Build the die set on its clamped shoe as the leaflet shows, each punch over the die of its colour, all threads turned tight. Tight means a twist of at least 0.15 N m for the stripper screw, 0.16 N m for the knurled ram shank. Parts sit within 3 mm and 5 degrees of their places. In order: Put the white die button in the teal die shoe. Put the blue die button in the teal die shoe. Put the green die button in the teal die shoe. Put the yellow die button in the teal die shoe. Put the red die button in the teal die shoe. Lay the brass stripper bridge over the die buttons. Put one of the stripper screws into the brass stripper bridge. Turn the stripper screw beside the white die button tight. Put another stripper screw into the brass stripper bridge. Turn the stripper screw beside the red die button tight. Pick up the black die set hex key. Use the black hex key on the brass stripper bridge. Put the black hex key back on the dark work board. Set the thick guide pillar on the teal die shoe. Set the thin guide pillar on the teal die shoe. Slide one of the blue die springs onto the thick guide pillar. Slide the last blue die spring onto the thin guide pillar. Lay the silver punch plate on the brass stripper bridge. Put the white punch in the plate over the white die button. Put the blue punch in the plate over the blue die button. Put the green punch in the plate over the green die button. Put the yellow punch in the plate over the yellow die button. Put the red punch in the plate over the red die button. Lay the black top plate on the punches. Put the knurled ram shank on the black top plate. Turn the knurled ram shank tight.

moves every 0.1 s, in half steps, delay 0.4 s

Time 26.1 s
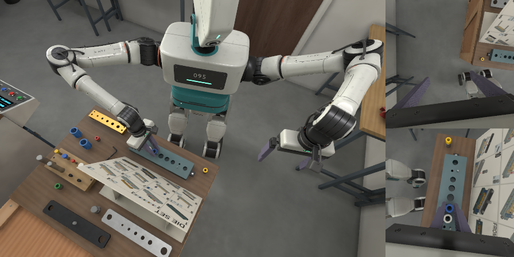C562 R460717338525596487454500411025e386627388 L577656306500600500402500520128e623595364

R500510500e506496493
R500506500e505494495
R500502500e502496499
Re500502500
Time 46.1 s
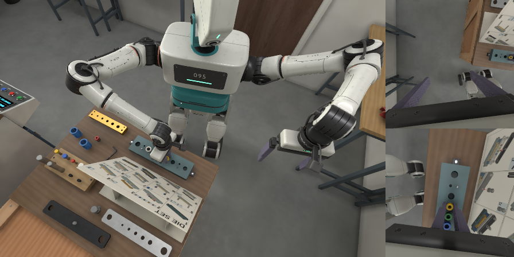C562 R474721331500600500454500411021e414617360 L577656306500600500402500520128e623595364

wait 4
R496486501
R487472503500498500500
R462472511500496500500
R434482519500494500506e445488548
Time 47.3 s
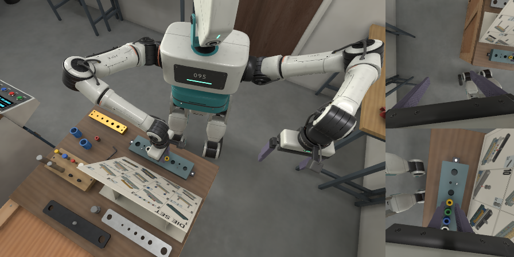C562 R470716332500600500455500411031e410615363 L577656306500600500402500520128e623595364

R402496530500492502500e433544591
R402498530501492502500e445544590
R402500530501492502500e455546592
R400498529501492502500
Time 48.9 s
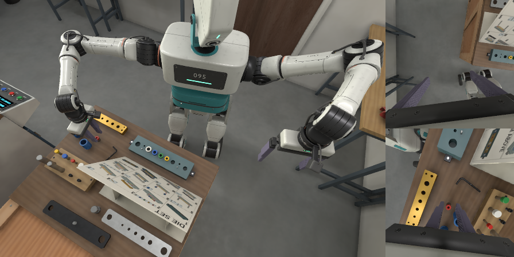C562 R388715357501600499478500402037e377643431 L577656306500600500402500520128e623595364

hold
hold
R502516500
R502532500
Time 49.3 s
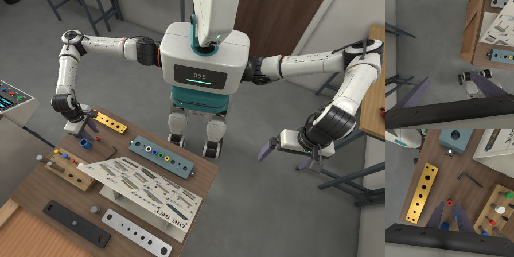C562 R385716358500600500479500402037e377643432 L577656306500600500402500520128e623595364

R502536500
R502530500
R500516498
hold
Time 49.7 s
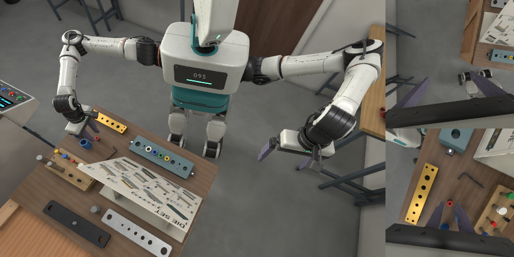C562 R385718358500600500479500402037e377643432 L577656306500600500402500520128e623595364

R500500500
R500500502500500500463
hold
hold
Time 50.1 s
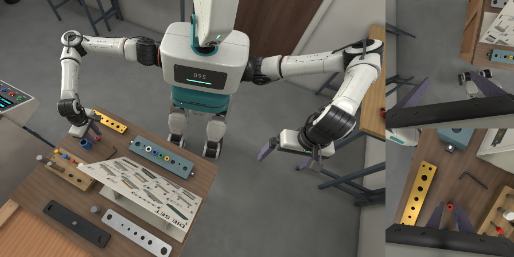C562 R385723358500600500479500402037e377643431 L577656306500600500402500520128e623595364

hold
hold
hold
hold
hold
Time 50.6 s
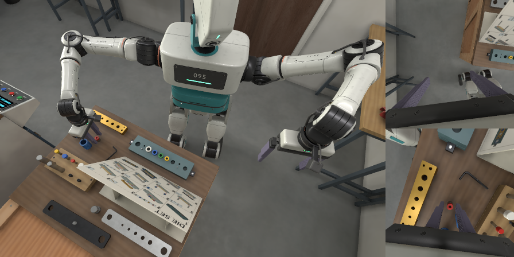C562 R385723358500600500479500402031e377643431 L577656306500600500402500520128e623595364

R507486498
R518470494500502498500
R543466484502504499500
R569470478506506499500
R585474473509506498500
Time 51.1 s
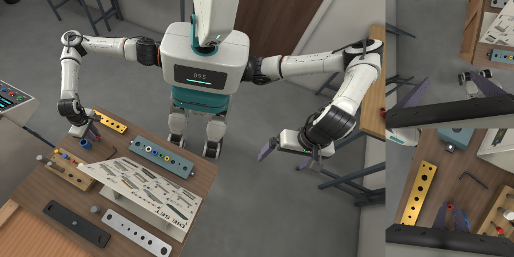C562 R385723358500600500479500402019e377643431 L577656306500600500402500520128e623595364

R592478471509506498500
R592480471507506498500e509462420
R594482469507508498500
R594482469507508496500
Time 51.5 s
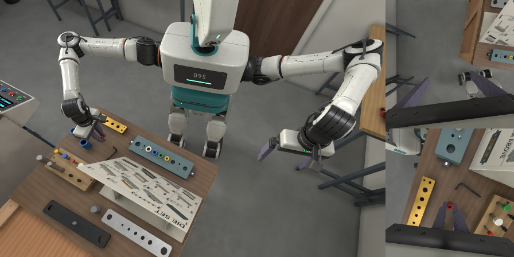C562 R397716354500600503475503403019e377641426 L577656306500600500402500520128e623595364

R594486469507508496500
R594488469507508496500
R594488469507508496500e539478417
R594490469505508495500e544476422
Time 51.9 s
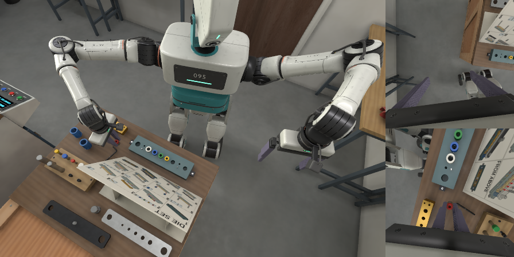C562 R417712347502600509470510405019e378633408 L577656306500600500402500520128e623595364

R594492469505506497500
R594494469507506498500
R594496469507508496500
R594500469505508495500
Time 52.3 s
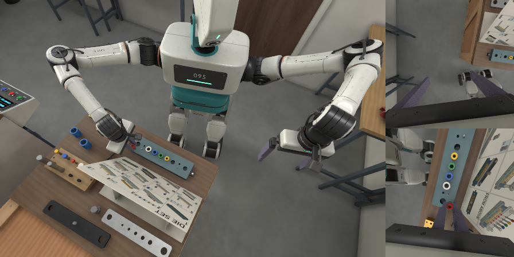C562 R438709340505599515465516408019e386627388 L577656306500600500402500520128e623595364

R594504469505508495500
R592512469505508495500e568504442
R585518471505506495500
R559524479503504497500
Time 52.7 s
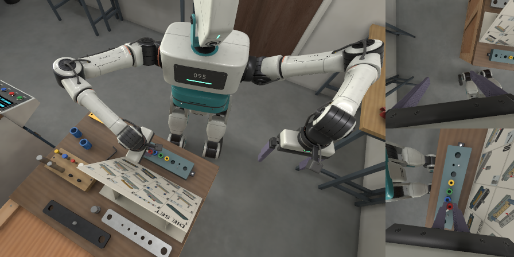C562 R459708334508598520460522411019e398625371 L577656306500600500402500520128e623595364

R531528489
R512518495500502500500
R502506499
R500500500
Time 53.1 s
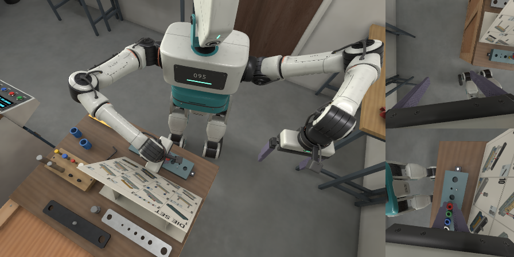C562 R478711327512596525457527414019e412627358 L577656306500600500402500520128e623595364

hold
hold
hold
R500506500
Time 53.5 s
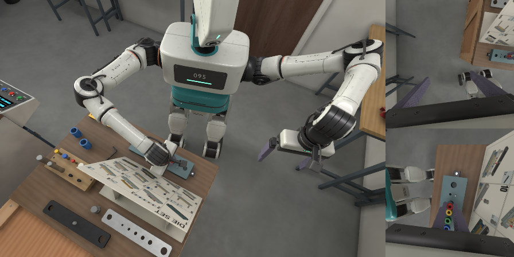C562 R481714326512596525456528415019e416629355 L577656306500600500402500520128e623595364

R500512500
R500512500
R500508500
R499504498
R499502498
R499502498
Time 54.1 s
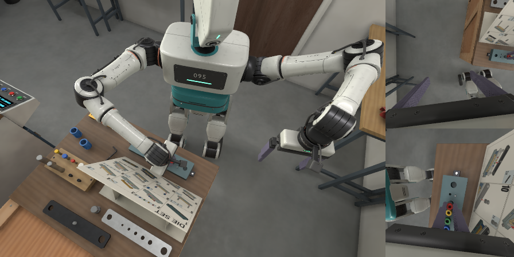C562 R480716326512596525456528415019e416630355 L577656306500600500402500520128e623595364

R499502496498500500500
R499502498486500507500
R500502500472500514500
R501502502467500517500
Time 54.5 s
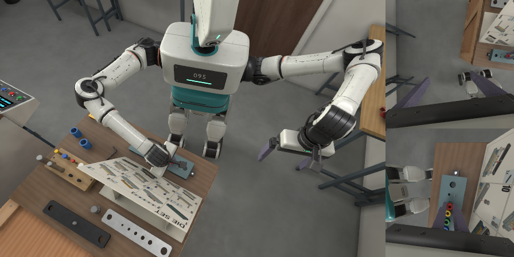C562 R480717326512596525456528415019e416631355 L577656306500600500402500520128e623595364

R501502502470500515500
R501500502481500510500
R500500500
hold
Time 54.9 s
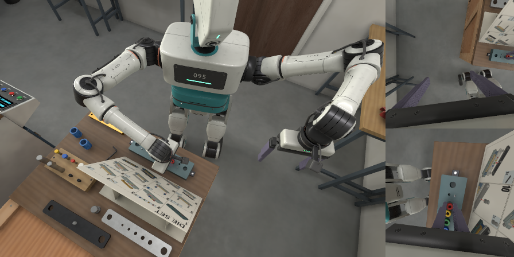C562 R480717326507599515455517412019e416627356 L577656306500600500402500520128e623595364

hold
R500504500
R500510500
R500514500
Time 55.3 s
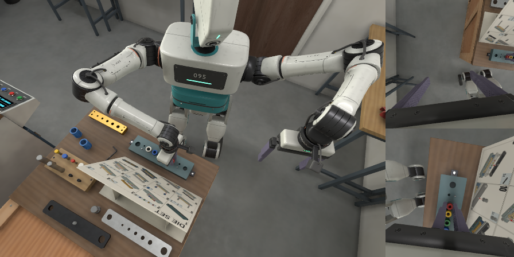C562 R481717327500600500454500411019e418622356 L577656306500600500402500520128e623595364

R500514500
R500510500
R500506500
hold
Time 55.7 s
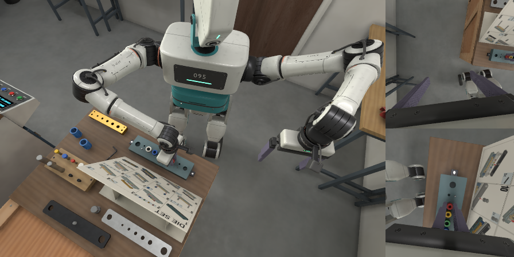C562 R481718327500600501454500411019e418623356 L577656306500600500402500520128e623595364

hold
R500502500500500500510
hold
hold
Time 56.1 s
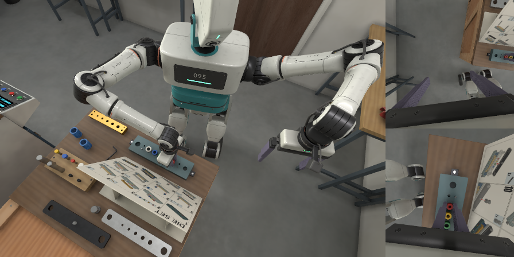C562 R481721327500600500454500411019e418624356 L577656306500600500402500520128e623595364

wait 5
R498484501500504500500
R490468506500510500500
R471468520500530500500
R449478531500552500533e456472539
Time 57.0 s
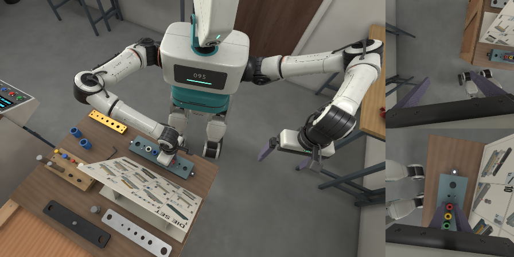C562 R481721327500600500454500411029e418624356 L577656306500600500402500520128e623595364

R435486540500564500500e447474549
R432490543500570500500e442482554
R431494545500572500500e440486560
R429496545502574500500
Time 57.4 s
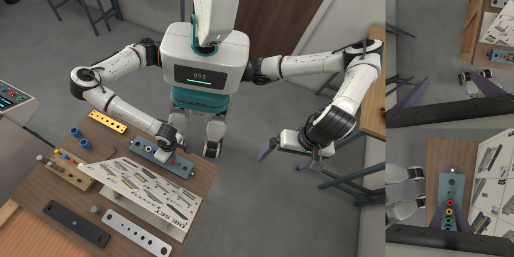C562 R478716329500600500444500417029e414621359 L577656306500600500402500520128e623595364

R429498545502574500500
R430500543502572500500e442516570
R430502543501572502500e438534576
R429502545501572502500e441550582
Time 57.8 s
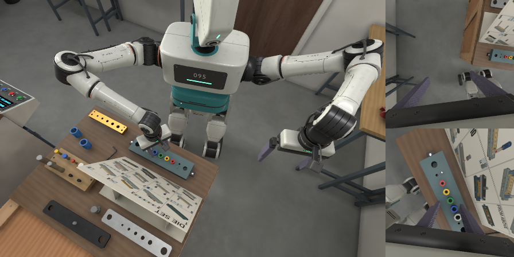C562 R463713338501600499411500455062e402616371 L577656306500600500402500520128e623595364

R429502545500572500500e449552591
R430502543500572500500e458550595
R430502543501572502500e467552595
R429504545501572502500e479548596
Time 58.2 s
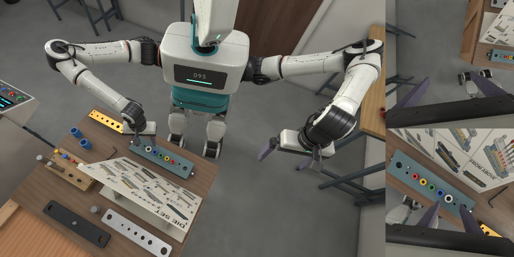C562 R448713348501600500400501510062e388620387 L577656306500600500402500520128e624595364

R429504545502572500500e486546601
R429504545502572500500
R429506545501572502500
R430506543501572502500
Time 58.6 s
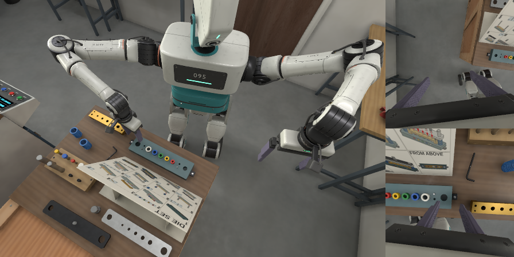C562 R432714358501600499421501561062e378632409 L577656306500600500402500520128e623595364

R430506543501572502500e518550587
R429508545502572500500e526552580
R430510543500570500500e531548574
R437512540500566502500e530536561
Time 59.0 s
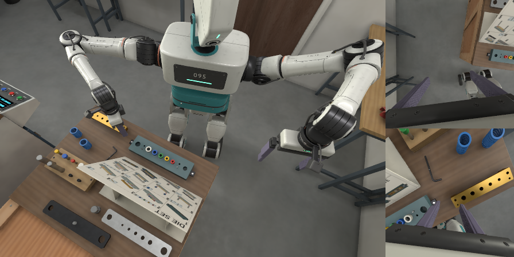C562 R417715368501600500465501594062e377643432 L577656306500600500402500520128e624595364

R449514533501554502500e523524541
R464512522501536502500
R481506510501518502500
hold
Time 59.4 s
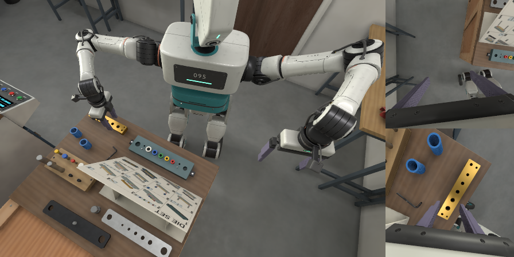C562 R401716377501600499519500598062e383654450 L577656306500600500402500520128e623595364

hold
hold
R500518500
R500534500
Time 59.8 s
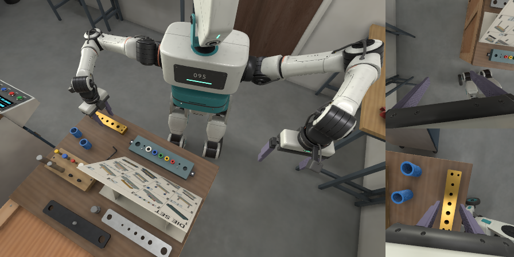C562 R393719383500600500547500588062e387658457 L577656306500600500402500520128e623595364

R500538500
R499532498
R500518500
hold
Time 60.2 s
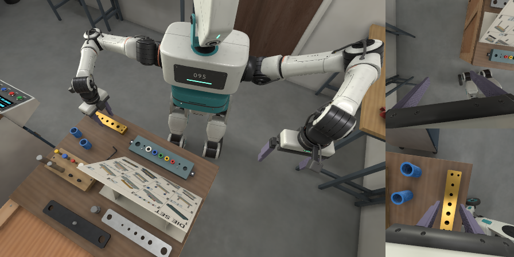C562 R393720382499600500547500588062e387657457 L577656306500600500402500520128e623595364

R500500500
R500500498500500500460
R500500500500500500460
R500500500500500500460
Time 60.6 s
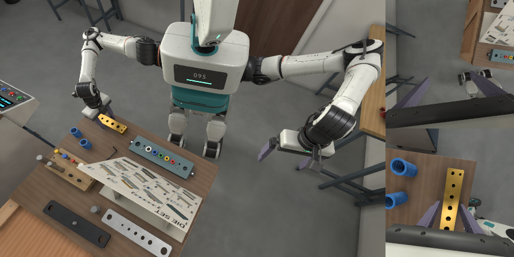C562 R393727382500600500547500588062e386656457 L577656306500600500402500520128e623595364

hold
hold
R500500500500500500460
R500500500498500500490
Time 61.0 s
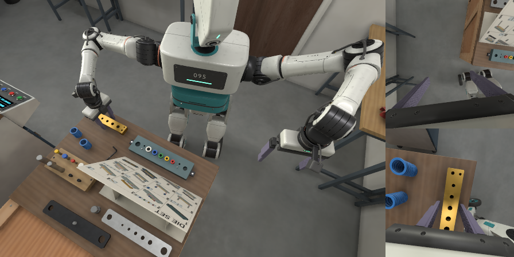C562 R393727382500600500547500588062e386656457 L577656306500600500402500520128e623595364

R500500500498500500490
R500500500500500500490
hold
hold
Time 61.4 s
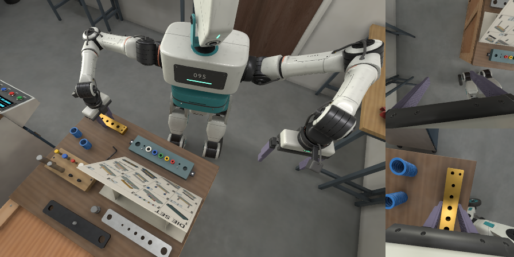C562 R393727382500600500547500588043e386656457 L577656306500600500402500520128e623595364

hold
hold
R505484495500492500500e499506498
R515468489500482500500
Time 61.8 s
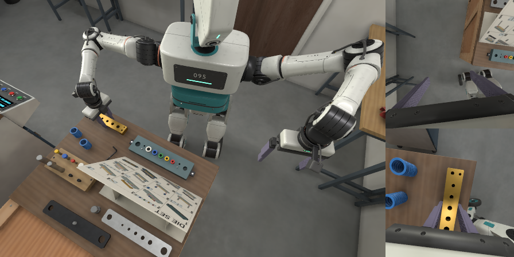C562 R393727382500600500547500588044e386656457 L577656306500600500402500520128e623595364

R530458477498462500500
R547454468500442500500
R556460464500432500500
R558470463500430500500
R558476463498430500500
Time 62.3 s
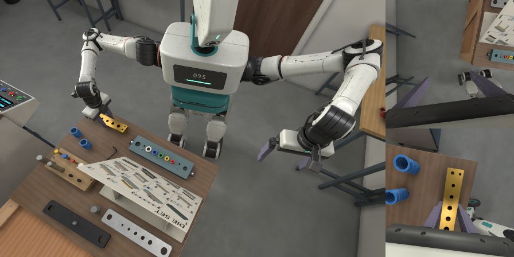C562 R394724381500600500541500591044e386657456 L576656306500600500402500520128e623595364

R557476462498430500500
R558478463500430500500
R559480461500430500500
R558480463498430500500
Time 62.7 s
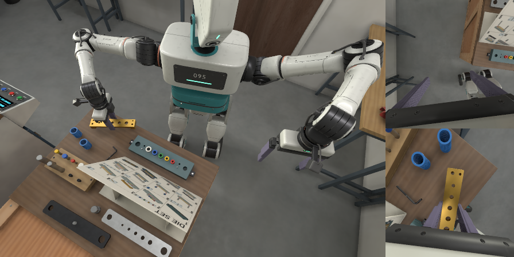C562 R406717374500600501493499600044e380650444 L577656306500600500402500520128e623595364

R558482463498430500500
R558482463500430500500e508458416
R558484463500430500500e514458417
R557484462498430500500e518466424
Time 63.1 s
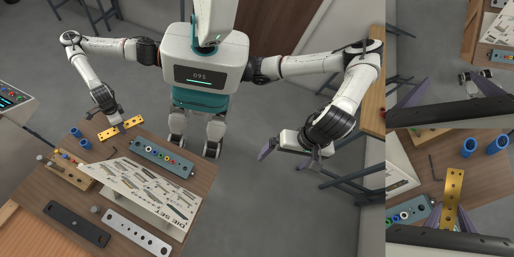C562 R419714366500600501442499581044e377641427 L577656306500600500402500520128e623595364

R557486462498430500500e522474425
R557488462498430500500e528474427
R558488463498430500500e532476429
R558490463500430500500e536482428
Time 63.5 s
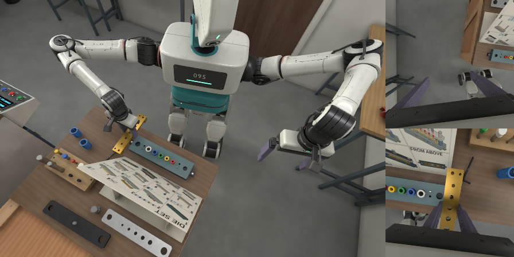C562 R431711357500600500408499539044e378632409 L577656306500600500402500520128e623595364

R558492463500430498500e537484435
R558494463499430498500e539488440
R557498462498432500500e541496440
R557504462498432500500e543502443
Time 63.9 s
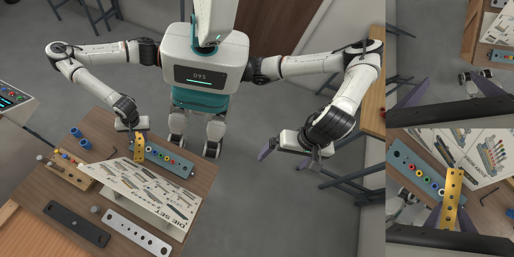C562 R444710349500600500401499485044e384627392 L577656306500600500402500520128e623595364

R554510466498436500500e541506448
R541518475498452500500e532512461
R524522485500470500500e521512474
R510514494500486498500e509508490
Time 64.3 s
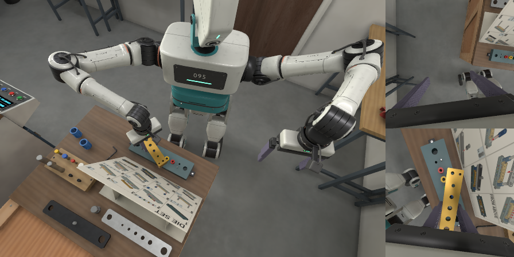C562 R457710341500600500423500436044e393625377 L577656306500600500402500520128e623595364

hold
hold
hold
hold
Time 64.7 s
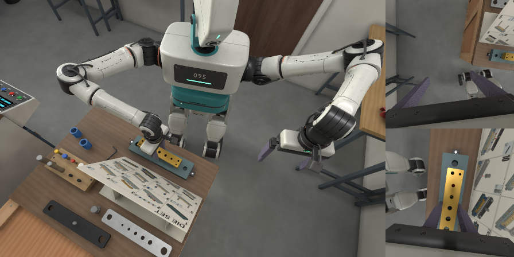C562 R466715335500600500453500412044e401628367 L577656306500600500402500520128e623595364

hold
hold
R500492502
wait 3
R502500500
